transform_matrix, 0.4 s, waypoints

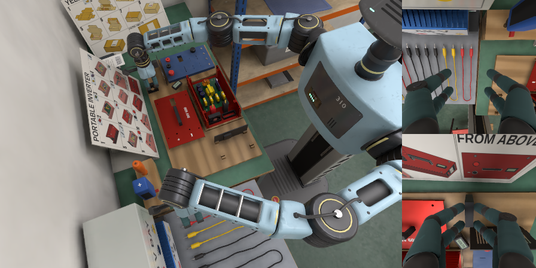R 599 -461 61, 0 0 -100, 2 -100 0, 14, tips 19 -15 131, 19 16 131, -19 16 131, -19 -16 131. L 601 116 182, 0 0 -100, 2 -100 0, 60, tips 19 38 131, 19 -38 131, -19 -38 131, -19 37 131. Base. Camera 563 249 896, -9 -43 -90, -94 33 -6
right matrix: 1.000 0.021 -0.001 0.599 0.021 -1.000 0.000 -0.461 -0.001 -0.001 -1.000 0.061; gripper: 0.014; thumb: 0.019 -0.015 0.131; index: 0.019 0.016 0.131; middle: -0.019 0.016 0.131; ring: -0.019 -0.016 0.131
left matrix: 1.000 0.019 0.001 0.601 0.019 -1.000 0.004 0.116 0.001 -0.004 -1.000 0.182; gripper: 0.060; thumb: 0.019 0.038 0.131; index: 0.019 -0.038 0.131; middle: -0.019 -0.038 0.131; ring: -0.019 0.037 0.131
base: 0.000 0.000 0.000

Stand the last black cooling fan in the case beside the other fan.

right matrix: 1.000 0.021 -0.002 0.599 0.021 -1.000 0.000 -0.462 -0.002 0.000 -1.000 0.061; gripper: 0.000; thumb: 0.019 0.002 0.124; index: 0.019 -0.007 0.121; middle: -0.019 -0.009 0.120; ring: -0.019 0.008 0.121
left matrix: 1.000 0.018 0.000 0.601 0.018 -1.000 0.002 0.116 0.000 -0.002 -1.000 0.182
